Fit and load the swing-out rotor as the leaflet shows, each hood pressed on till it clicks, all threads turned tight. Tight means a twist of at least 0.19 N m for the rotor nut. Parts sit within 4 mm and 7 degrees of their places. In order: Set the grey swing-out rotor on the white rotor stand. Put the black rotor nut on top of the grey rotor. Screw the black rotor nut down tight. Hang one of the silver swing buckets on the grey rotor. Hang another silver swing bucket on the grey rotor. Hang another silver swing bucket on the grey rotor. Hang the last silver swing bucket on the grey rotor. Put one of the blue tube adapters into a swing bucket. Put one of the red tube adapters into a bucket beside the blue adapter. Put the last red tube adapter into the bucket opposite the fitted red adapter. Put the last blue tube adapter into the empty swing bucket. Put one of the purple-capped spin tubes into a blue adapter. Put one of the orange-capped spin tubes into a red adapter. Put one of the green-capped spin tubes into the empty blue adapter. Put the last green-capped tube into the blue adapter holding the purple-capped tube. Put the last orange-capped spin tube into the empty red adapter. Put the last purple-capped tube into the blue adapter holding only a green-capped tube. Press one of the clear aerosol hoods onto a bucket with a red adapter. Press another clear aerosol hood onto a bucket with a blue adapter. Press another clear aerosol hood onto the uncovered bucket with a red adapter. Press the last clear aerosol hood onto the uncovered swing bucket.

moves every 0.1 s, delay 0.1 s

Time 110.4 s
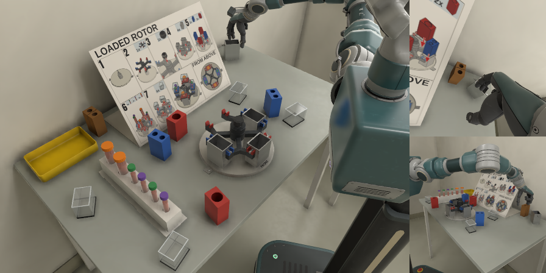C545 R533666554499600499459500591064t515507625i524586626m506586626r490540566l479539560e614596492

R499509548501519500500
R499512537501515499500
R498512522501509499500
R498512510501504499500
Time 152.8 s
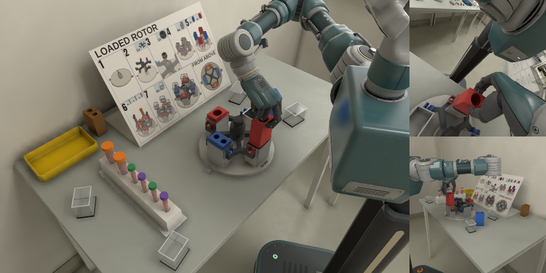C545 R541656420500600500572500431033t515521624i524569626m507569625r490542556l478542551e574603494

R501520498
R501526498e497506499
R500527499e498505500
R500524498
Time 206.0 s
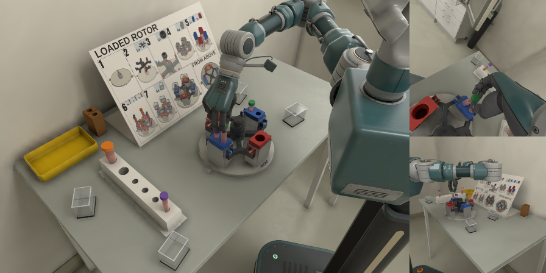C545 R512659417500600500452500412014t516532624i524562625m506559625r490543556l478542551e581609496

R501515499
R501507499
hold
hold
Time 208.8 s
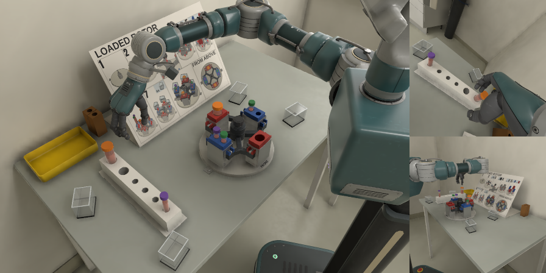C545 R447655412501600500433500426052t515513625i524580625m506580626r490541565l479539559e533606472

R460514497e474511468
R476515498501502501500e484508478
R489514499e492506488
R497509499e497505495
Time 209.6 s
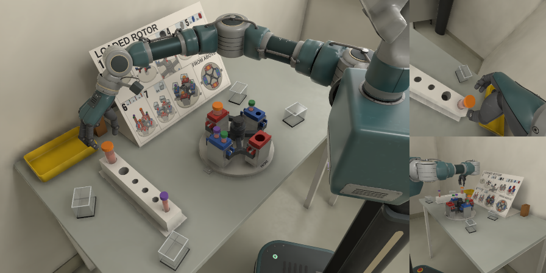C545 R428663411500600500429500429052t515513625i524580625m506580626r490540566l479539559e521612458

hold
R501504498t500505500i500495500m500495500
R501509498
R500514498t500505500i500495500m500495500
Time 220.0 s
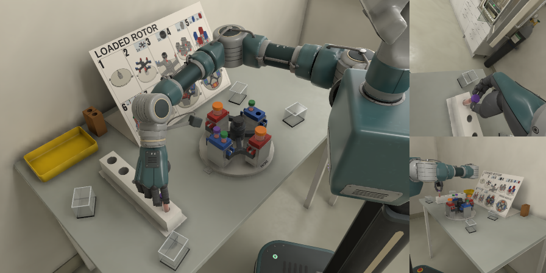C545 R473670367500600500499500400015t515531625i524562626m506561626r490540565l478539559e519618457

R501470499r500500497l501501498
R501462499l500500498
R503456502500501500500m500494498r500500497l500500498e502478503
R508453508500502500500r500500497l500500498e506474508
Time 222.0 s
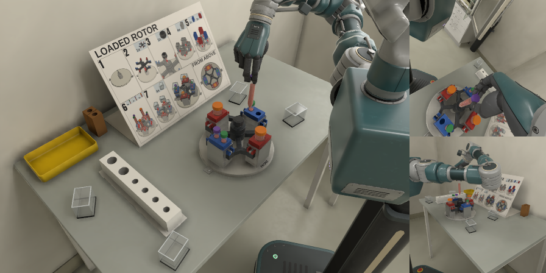C545 R536631439499600500455499411014t515532624i524562626m506561626r490543556l478542551e613611494

R513526514e530508487
R505520505501501500500e515506493
R500511501
hold
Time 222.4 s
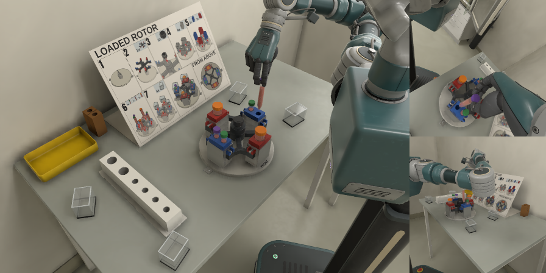C545 R543641447499600499452499412014t515532624i524562626m506561626r490543556l478542551e627615488

hold
hold
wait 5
R500504499
R500508499
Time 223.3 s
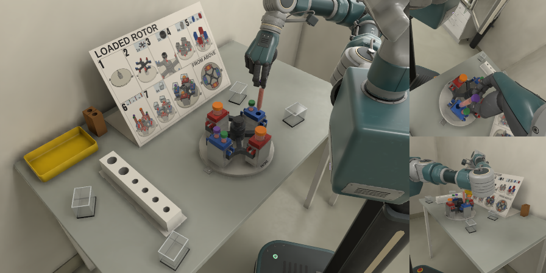C545 R542642448500600500452500412014t515532624i524562626m506561626r490543556l478542551e628615488

R501510499
R501511499
R500514499
R499517499
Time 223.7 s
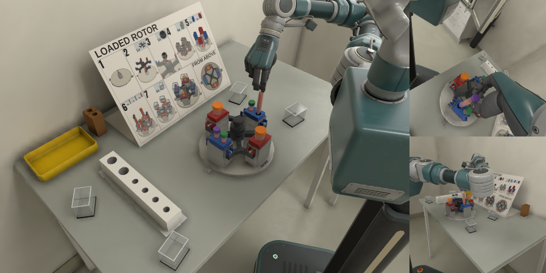C545 R543646448500600500452500412014t515532624i524562626m506561626r490543556l478542551e629615488

R500523499
R500529499
R500530499500500500500
R500528499
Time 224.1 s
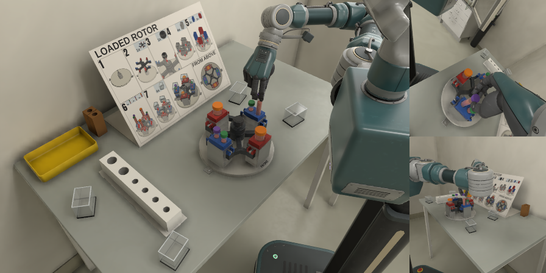C545 R542656448500600500452500412014t515532624i524562626m506561626r490543556l478542551e630614487

R500521499
R500514499
R500506499
hold
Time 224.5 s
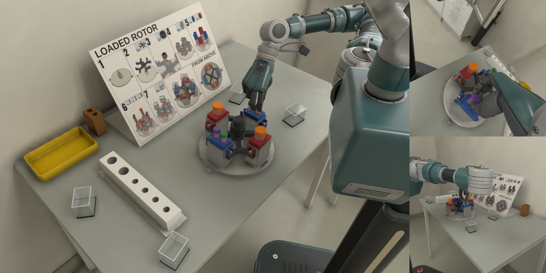C545 R542665448500600500452500412014t515532624i524562626m506561626r490543556l478542551e630613487

hold
hold
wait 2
R499500499
hold
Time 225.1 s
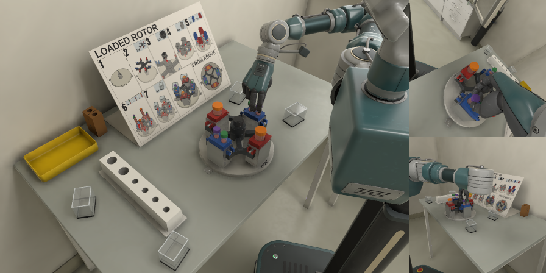C545 R542666448500600500452500412014t515532624i524562626m506561626r490543556l478542551e631613487

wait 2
R500499499t500506499i499496499m500497499
R500498499t500501500i500499500m500499500
R500497499t500499500i500501500m500501500
R500496499t500499500i500502500m500502500
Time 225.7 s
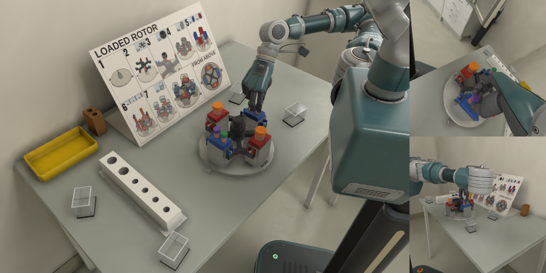C545 R542666448500600500452500412016t515531625i524562626m506561626r490543556l478542551e630613487

R501491498t500498500i500503500m500503500e502506498
R502484499500499500500t500501500i500499500m500499500e502504499
R508477503500494500500t500496500i500504500m500504500e505502498
R518474509500487500500t500491499i500509499m500510499r500499502l500498504e508504495
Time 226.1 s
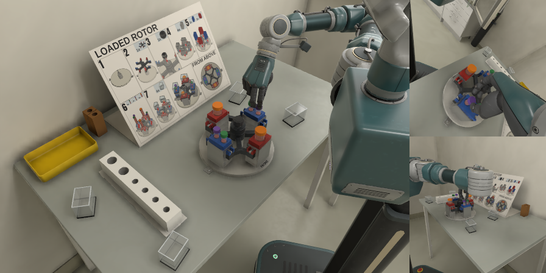C545 R543661448500600500453500412019t515530625i524564626m506563626r490543556l478542551e631614487

R530481516500480500500t500485499i500515499m500515499r500498506l500499503
R539491520500474500500t500483500i500517500m500517500r500498504l501498506
R543501522500470499500t500485500i500514500m500514500r500498506l501499504
R543506522500467499500t500491500r500499505l501499504
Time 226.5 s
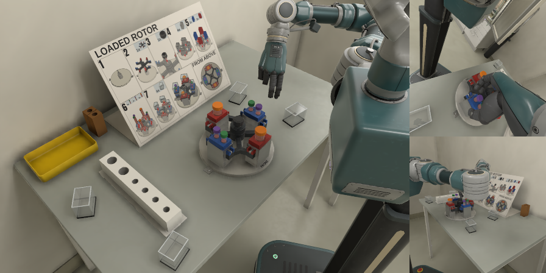C545 R556654456499600500483500401052t515514624i524581625m506580626r490541561l478540556e636616484

R541512522500466499500
R538519520500467499500l500500502
R533528517500468499500r500500501
R527536514501470499500r500500501
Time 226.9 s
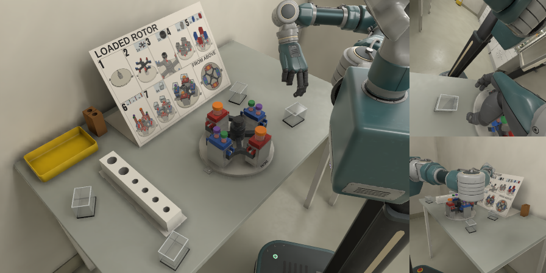C545 R573660465499600499530500405064t515507624i524586625m506586625r490540565l479539559e641616480

R519538509501476499500
R511536505500482499500
R504527502500489500500
R501518500501495500500
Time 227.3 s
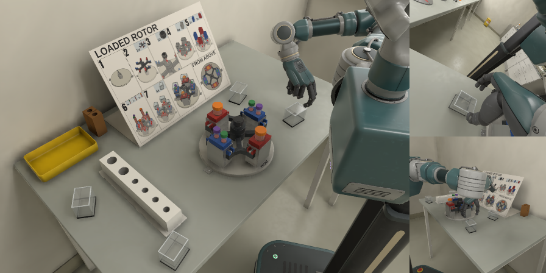C545 R580676468500600499559499419064t515507624i524586625m506586625r490540566l479539560e641614480

R500509499501498500500
hold
hold
hold
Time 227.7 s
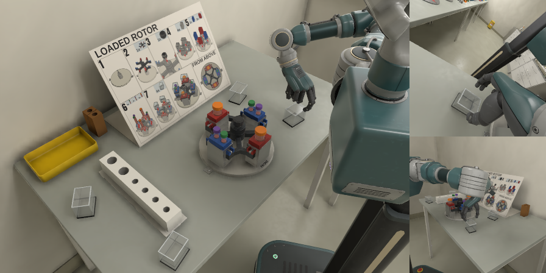C545 R580679469500600500562500421064t515507624i524586625m506586625r490540566l479539560e639613481

hold
R499505498500501500500t500506500i500494500m500495500
R499511498500502500500
R500517499m500495500
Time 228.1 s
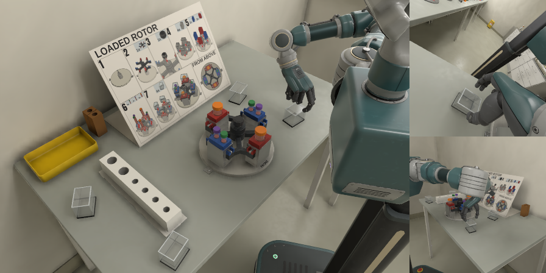C545 R580681468500600500561500421059t515510624i524583625m506584625r490540566l479539560e639613482

R500521499t500504500i500495500m500495500
R500518499t500504500i500495500m500495500
R500512499t500504500i500495500m500495500
R500506499t500504500i500495500m500495500
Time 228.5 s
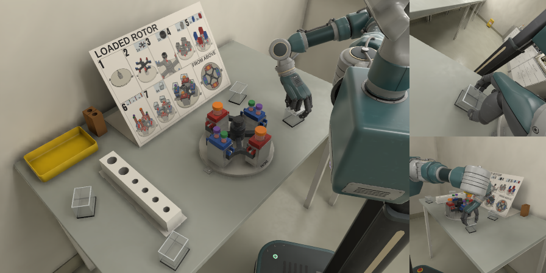C545 R580689468500600500560500420046t515516624i524577625m506577625r490540566l479539560e637612483

Rt500504500i500495500m500495500
Rt500499500i499500500m500499500
Rt501509499i499497500m500497499r500500499l500500499
R500499499t501518497i499493499m500493498r500500497l501500497
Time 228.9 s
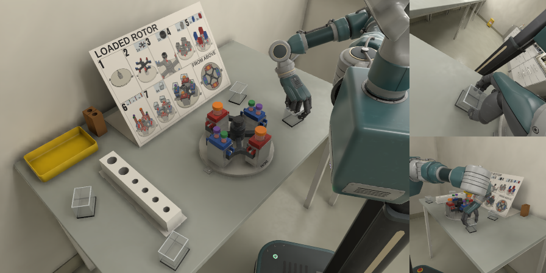C545 R580689468500600500560500420044t515515624i524575625m506575626r490540566l479539560e637612483

R499492499t502524495i499489498m499490497
R499481499r500500497
R498466497t502523494i499487497m499487496r500500497l501500497
R497453495500499500500t501523495
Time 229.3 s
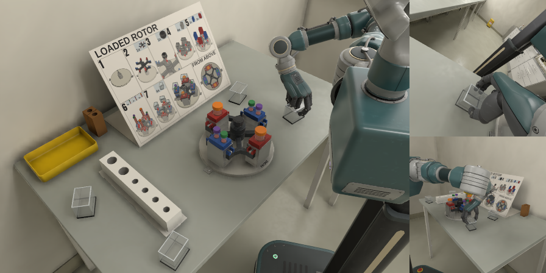C545 R580684468500600500560500420041t515519624i524574625m506574625r490540563l479539557e638612483

R492444490500497500500r500500497
R487441484500496500500r500500497l500500498
R479445475500496499500
R472452467500496499500
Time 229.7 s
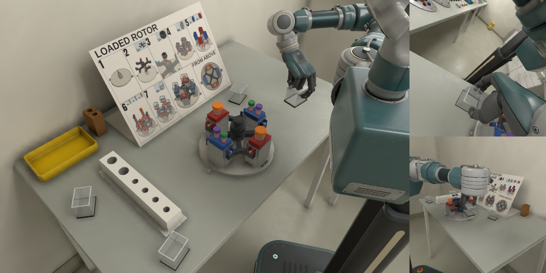C545 R576661463499600500563501422041t515518624i524574625m506574625r490540559l479539554e638612482

R465462459500496499500i499488498m500488497r500501498l500501498
R462471454500495500500
R459482451499495500500
R458490449499496500500r499501499l500501499
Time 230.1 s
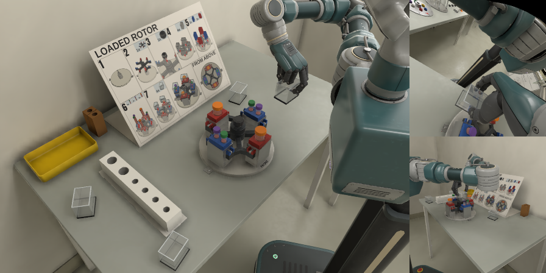C545 R561646446500600501568501427041t515518624i524573625m506574625r491541557l479540552e617611492

R458496449499497500500
R461501452499498500500e425508500
R469507461499498501500r500502499l500501500
R478511471
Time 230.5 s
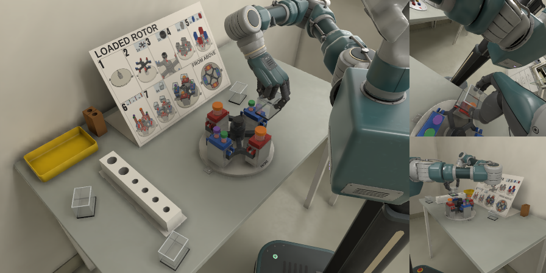C545 R544645427501600500572500430041t515518624i524573625m506574625r490541556l478541551e583612496

R489513483
R497514493500500500500
R500509498
R500503498
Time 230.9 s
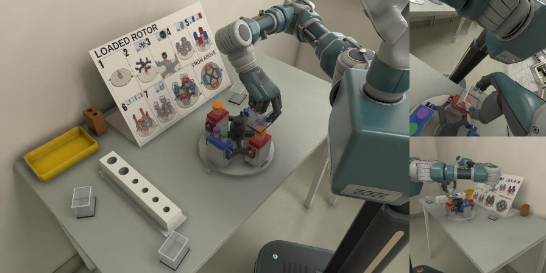C545 R540650421500600500572500431041t515518624i524573625m506574625r490543556l478542551e572615494

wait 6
R501500499
hold
hold
hold
R504505496
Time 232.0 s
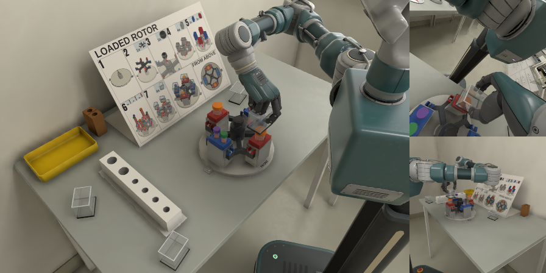C545 R540651421500600500572500431041t515518624i524573625m506574625r490543556l478542551e572615494

R505512494
R504519495500501500500
R502523498
R501521499
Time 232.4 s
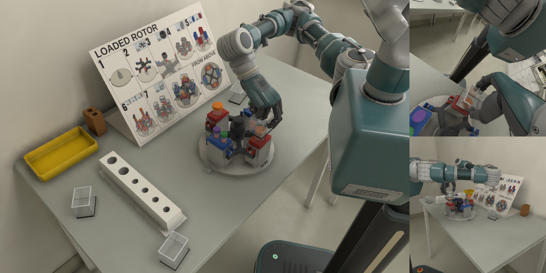C545 R541656420500600500572500430041t515518624i524573625m506574625r490543556l478542551e573617494

R501516499
R500512498
R500510498
R501506498
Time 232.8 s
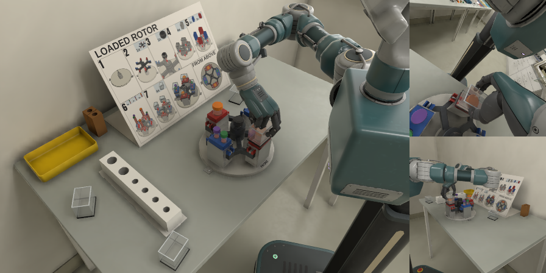C545 R541663420500600500572500430041t514518624i524573625m506574626r490543556l478542551e573620494

R501502499
hold
hold
R500503498
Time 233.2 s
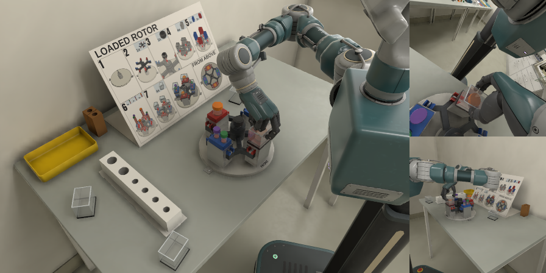C545 R541665420500600500572500430041t514518624i524573625m506574626r490543556l478542551e574620494

R500506498t504535489i498482495m499483494r500500501
R500508498t505544484i498478494m499478492
R500511499t505544483i498478493m499478491
R500513499t505545482i497477493m499477491r500500499
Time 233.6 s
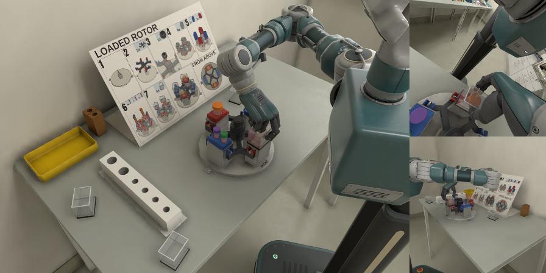C545 R541666419500600500572500430040t515518624i524573625m506573625r490543556l478542551e573621494

R500513499
R500513499
hold
R499508499
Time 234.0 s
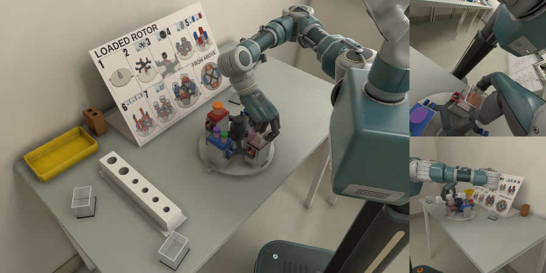C545 R541667419499600500572500430039t514518624i523572625m505572624r490543556l478542551e574621494

R499504499
R499500499
R500496498
R500495498
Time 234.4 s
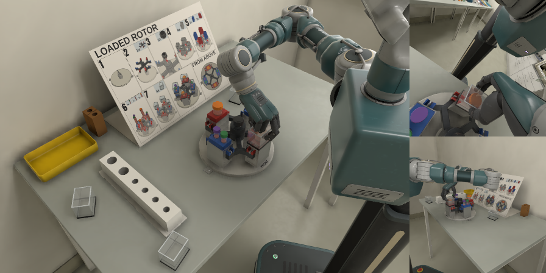C545 R541666420500600500572500430039t514518624i523572625m505572624r490543556l478542551e573621494

R500494498
hold
hold
hold
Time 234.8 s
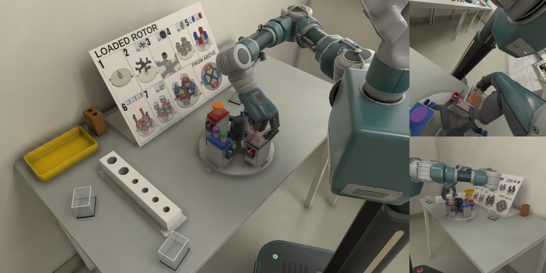C545 R540665420500600500572500430040t514518624i523572625m505572625r490543556l478542551e573621494

R501499499
R501502499t504536489i499483496m501483494
Rt501513498i500494499m500494498
Rt500499500i500501500m499500500
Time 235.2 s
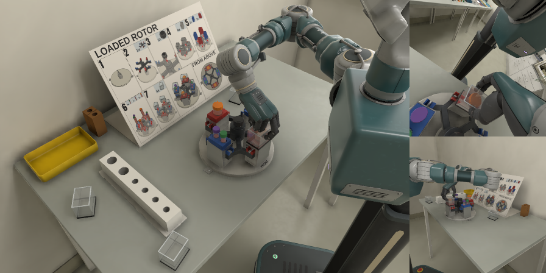C545 R540666420500600500572500430040t514518624i523573625m505572625r490543556l478542551e573621494

R501500499t500499500m499501500
Rt500499500i500502500m500502500
Rt500499500i500502500m500502500
Rt500495499i500506500m500506500r500499502l500499501
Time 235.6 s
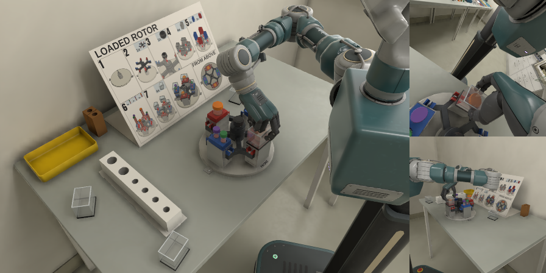C545 R540666420500600500572500430045t514515624i523575625m505575625r490543556l478542551e573621494

Rt500494500i500508500m501508500r500497503l500500503
Rt500496500m501506500r500498506l501498505
Rt501500500i501502500m501502500r500499504l500499503
Rt501502500r500500503l501498504
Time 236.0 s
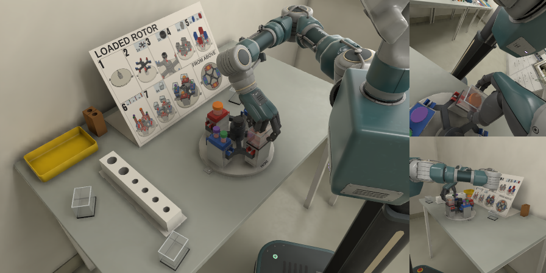C545 R540666420500600500572500430057t514510624i523582625m505582625r490540559l478541554e573621494

R501499498r500500502l501499504
R501497498r500500502l501499503
R500491499r500500502l500500502
R500484498t500497500i500503500m500503500r500500502e499491500
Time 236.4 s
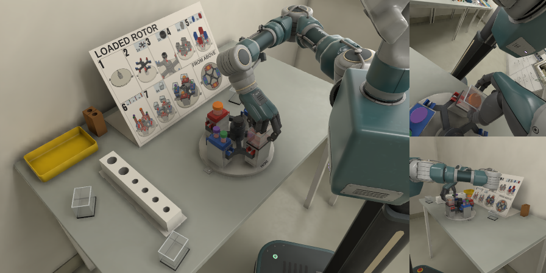C545 R541665419500600500572500430055t515512624i524582625m506582625r490540563l479539559e573621494

R496481494t500496500i500504500m500505500r500500502
R491481487500499500500i500504500r500500502
R480486474500498500500
R471491461500498500500
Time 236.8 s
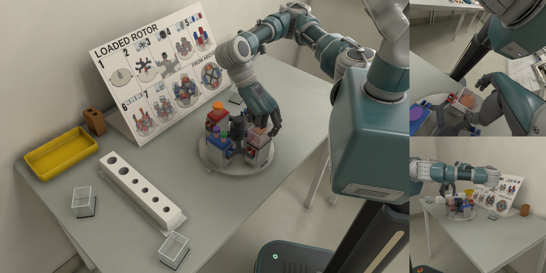C545 R538657416500600500572500431063t515508624i524586625m506586625r490540566l478539559e564618492

R464496453500497500500
R462498450500497501500e440501465
R462499449500496501500e444499461
R462500449500496501500e449499457
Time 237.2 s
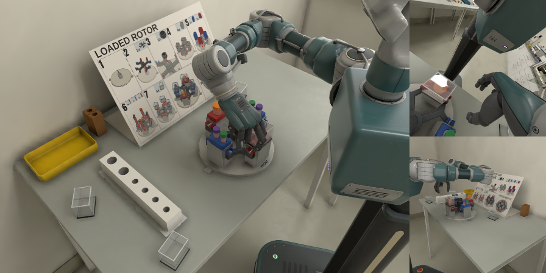C545 R524656399500600500575500434063t515508624i524586625m506586625r490540566l479539559e543619481

R461502449500496500500e453501452
R461504449500496500500e458501449
R461506449499495501500e463502446
R461507450499495501500e469500446
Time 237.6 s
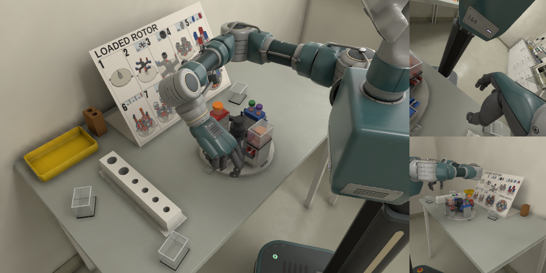C545 R507656378501600500579499438064t515508624i524586625m506586625r490540566l479539559e522619460

R462511451500496501500
R462516451500496501500
R464522453499496501500
R467528458499496501500
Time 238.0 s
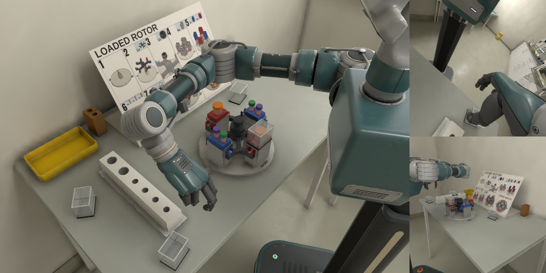C545 R491661357501600500583499444064t515508624i524586625m506586625r490540566l479539559e510620436

R476533469e495510455
R485534481500498501500
R492528492
R498519498
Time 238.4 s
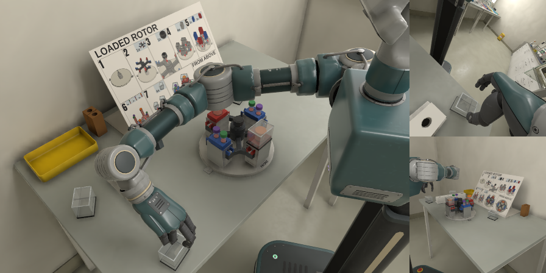C545 R480674342501600500585499447064t515508624i524586625m506586625r490540566l479539559e507625415

R500510501
hold
hold
hold
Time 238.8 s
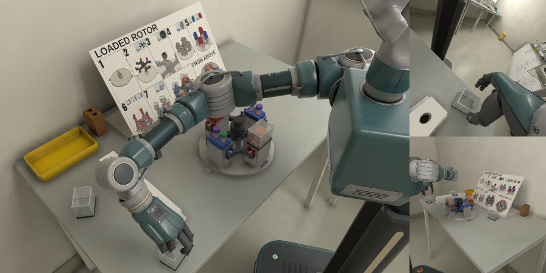C545 R479679342500600500585500448064t515508624i524586625m506586625r490540566l479539559e508627414

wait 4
R502500501
hold
R501500500
hold
Rt500504500i500497500m500497500
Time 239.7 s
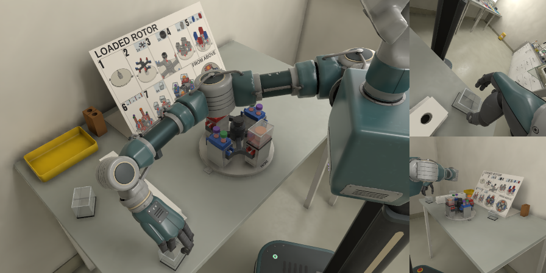C545 R479679342500600500585500448064t515508624i524586625m506586625r490540566l479539559e508627414

R502504499t500507500i500495500m500495500
R502510499500499500500i500495500
R502517499t500505500i500495500m500495500
R502520499500499500500t500504500i500495500m500495500
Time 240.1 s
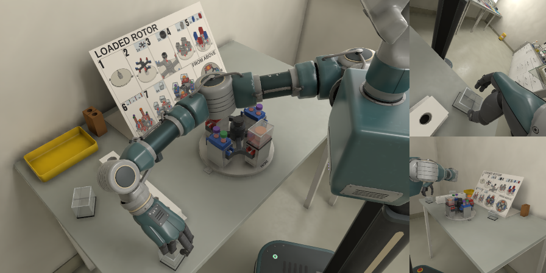C545 R479682342500600500586500448053t515514624i524581625m506582625r490540566l479539559e508629414

R502517499t500504500i500495500m500495500
R501512500i500495500m500495500
R501506500t500503500i500495500m501495500
Rt500498500i500501500m501498500
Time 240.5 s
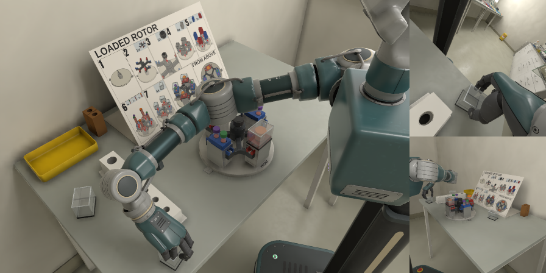C545 R479689342500600500586500449044t515517624i524576625m506576625r490540566l479539559e509632412

Rt500507499i499497499m500497499r500500499
Rt501517497i499493499m499494498r500500497l501500497
Rt502524495i499489498m499491497
Rm500491497r500500497
R501496500t502522495i499488498m500489497r500500497l501500497
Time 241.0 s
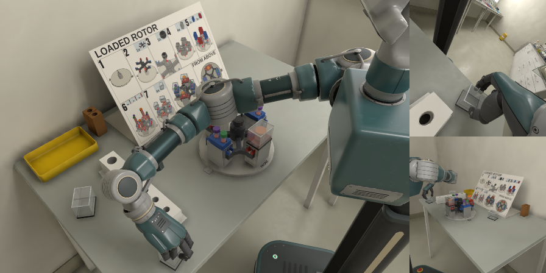C545 R479689342500600500586500449041t515519624i523575625m506575625r490540564l479539557e509633412

R501488500500501500500e498491502
R502475501500504500500r500500497
R502463503500509501500r500500497l500500498
R504454508500515500500
